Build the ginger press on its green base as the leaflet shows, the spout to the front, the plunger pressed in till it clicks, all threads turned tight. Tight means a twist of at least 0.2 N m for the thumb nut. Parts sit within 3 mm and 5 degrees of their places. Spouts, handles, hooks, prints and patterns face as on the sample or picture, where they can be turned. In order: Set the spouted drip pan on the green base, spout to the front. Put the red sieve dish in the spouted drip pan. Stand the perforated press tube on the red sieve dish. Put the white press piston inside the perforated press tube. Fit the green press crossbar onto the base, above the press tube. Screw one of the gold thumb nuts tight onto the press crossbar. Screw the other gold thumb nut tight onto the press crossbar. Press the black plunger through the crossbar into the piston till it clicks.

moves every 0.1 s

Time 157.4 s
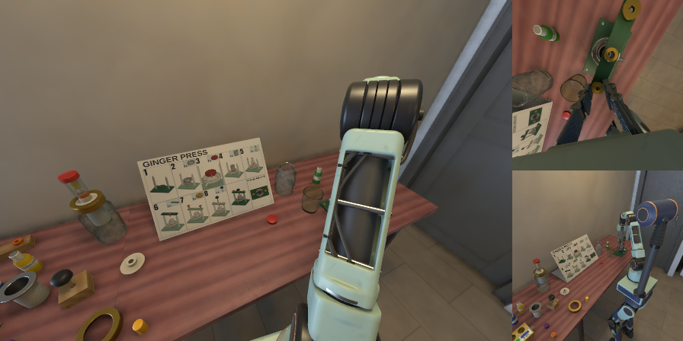C537 R590612394500600501587500450026e546524320

R499500500500518500500
R499500500500521500500
R499500500500534500500
R499500500500547500500
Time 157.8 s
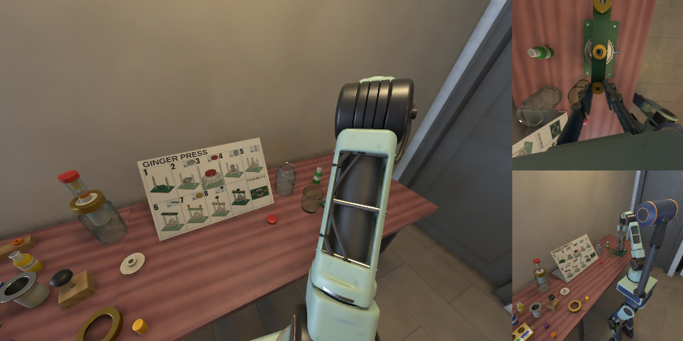C537 R590613394500600500566500425026e544525321

R499500500500554500500
R499500500500556500500
R499500500500556500500
R499500500500556500500
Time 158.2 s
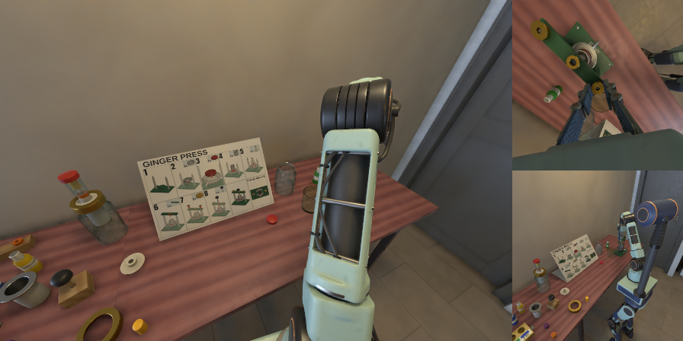C537 R590613394500600500492500400026e540526323

R499500500500556500500
R499500500500556500500
R499500500500555500500
R499500500500555500500
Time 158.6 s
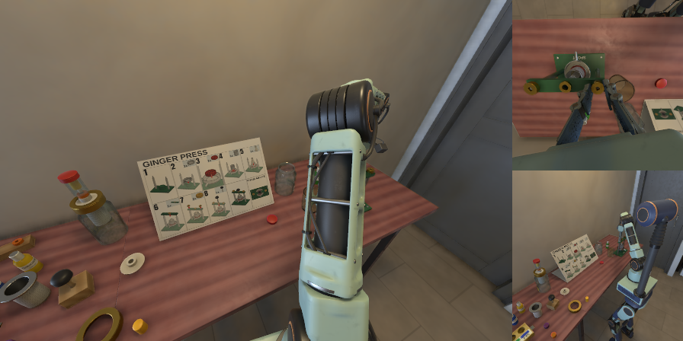C537 R590613394500600500415500447026e536528326

R499500500500556500500
R499500500500551500510
R499500500500524500507
R500500500500493500500
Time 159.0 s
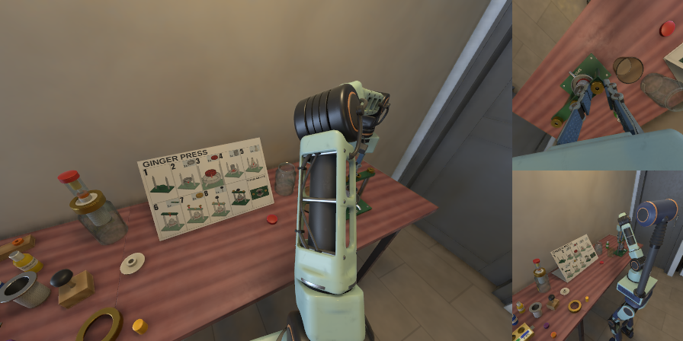C537 R590613394500600500400500508033e533530328

R501500500500467500500
R501500500500453500500
R501500500500447500500
R500500500500446500500
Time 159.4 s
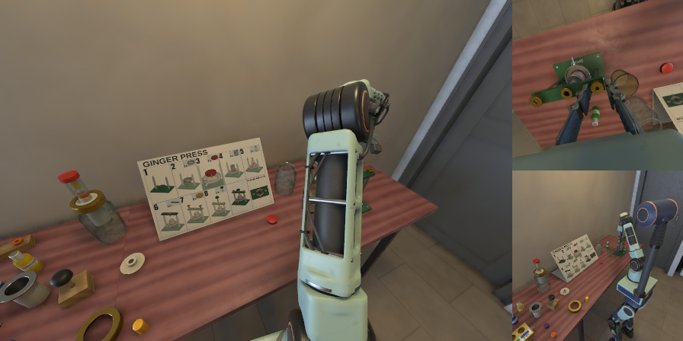C537 R590613394500600500414500450033e536528326

R500500500500445500500
R500500500500446500500
R501500500500446500500
R500500500500446500500
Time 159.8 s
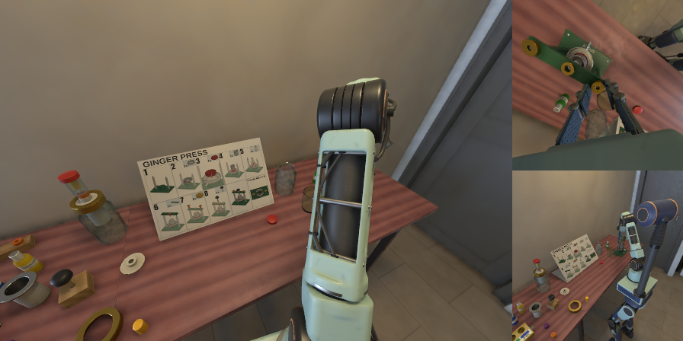C537 R590613394500600500477500403033e540526323

R500500500500445500500
R500500499500446500500
R500500500500446501500
R500500500500446501500
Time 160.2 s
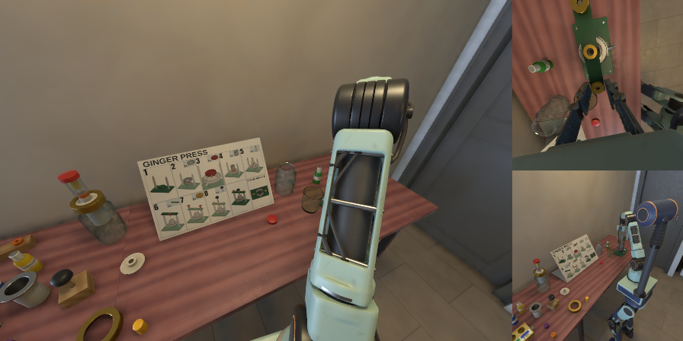C537 R590613394500600500555500417033e545525321

R500500500500446500500
R500500500500446500500
R500500500500446500500
R500500500500447500500
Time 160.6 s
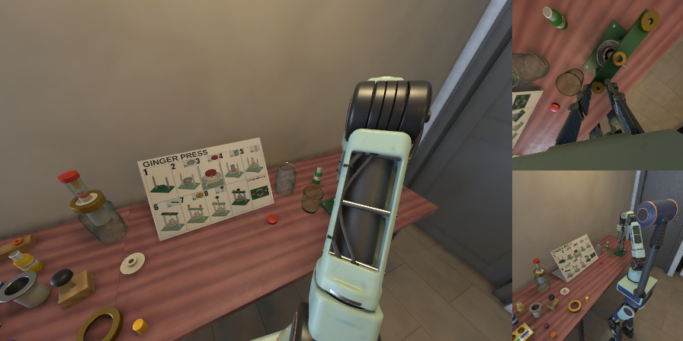C537 R590613394500600500596500473033e549524319

R500500500500446500500
R500500500500446500500
R500500500500445500500
R500500500500446500500
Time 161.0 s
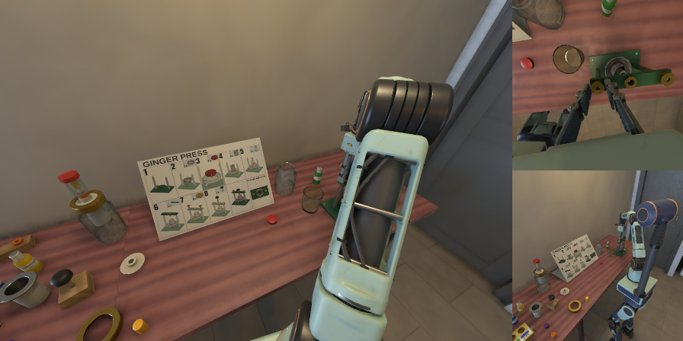C537 R590613394500600500586500551033e553524316

R500500500500446500500
R500500500500446500500
R500500500500446500500
R500500500500450500500
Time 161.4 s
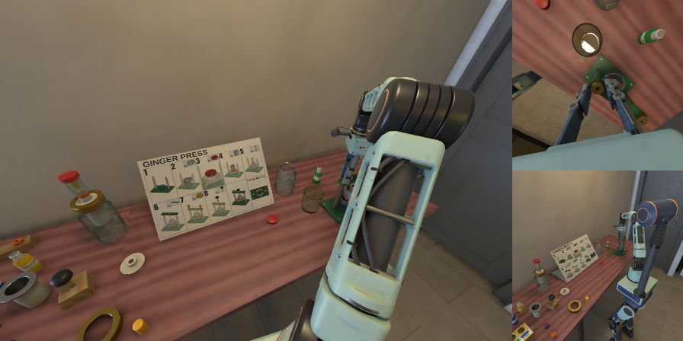C537 R590613394500600500522500597033e557524315

R500500500500469500500
R500500500500488500500
hold
hold
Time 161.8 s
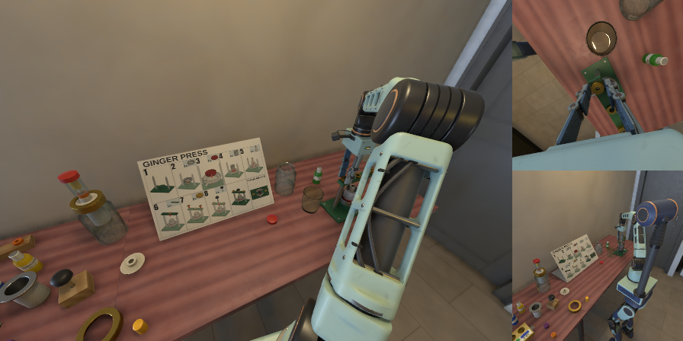C537 R590613394500600500484500599033e558524314

R500500500500509500489
R500500500500520500500
R500500500500535500500
R500500500500547500500
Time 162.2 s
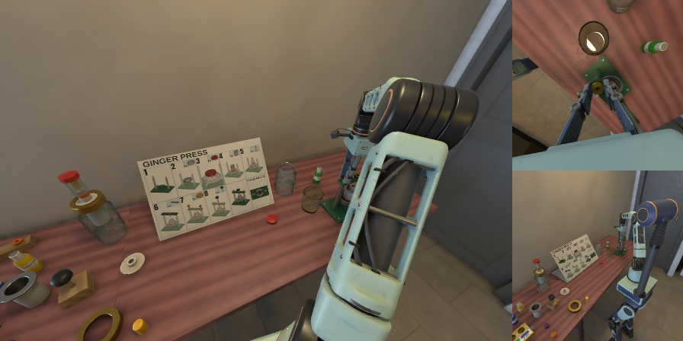C537 R590613394500600500513500599027e557524315

R500500500500553500500
R500500500500555500494
R500500500500555500500
R500500500500554500500
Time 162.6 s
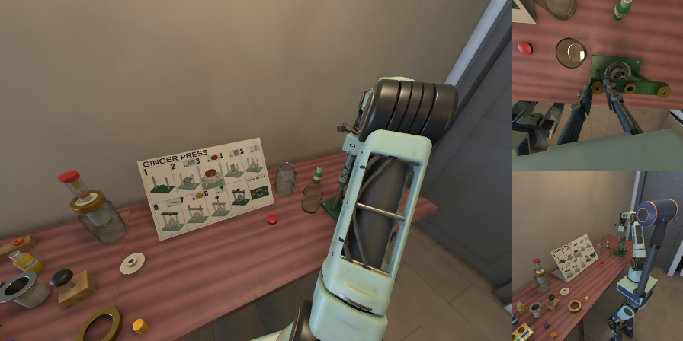C537 R590613394500600500580500559027e553524317

R500500500500555500500
R500500500500554500500
R500500500500554500500
R499500499500554500500
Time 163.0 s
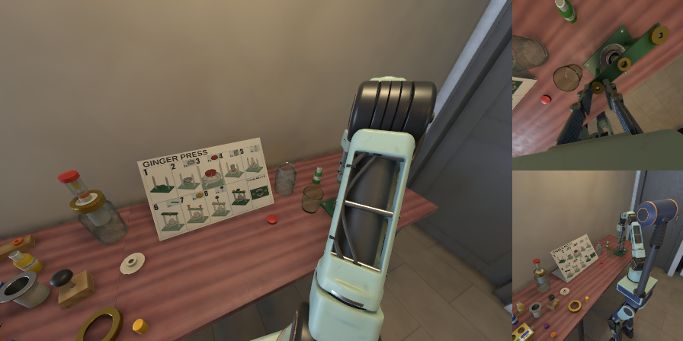C537 R590613394500600500598500482027e549524319

R499500499500554500500
R499500500500554500500
R499500500500555500500
R499500500500554500500
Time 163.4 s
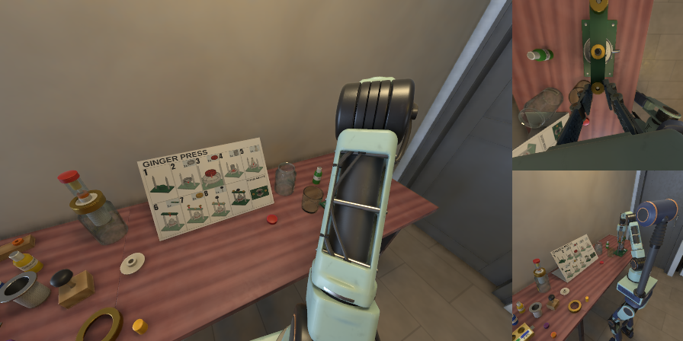C537 R590613394500600500555500416027e545525321

R499500500500555500500
R499500500500555500500
R499500500500555500500
R499500500500554500500
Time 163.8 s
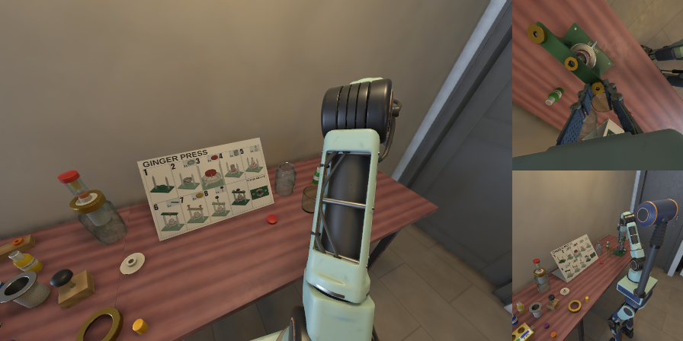C537 R590613394500600500477500403027e540526323

R499500500500554500500
R499500500500555500500e487506509
R500500500500495500500
hold
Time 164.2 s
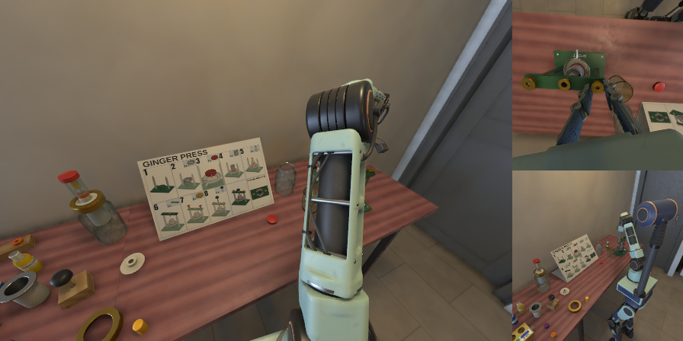C537 R590613394500600500434500424026e538527325

hold
R500500499500500500500
hold
R501500499500501500500
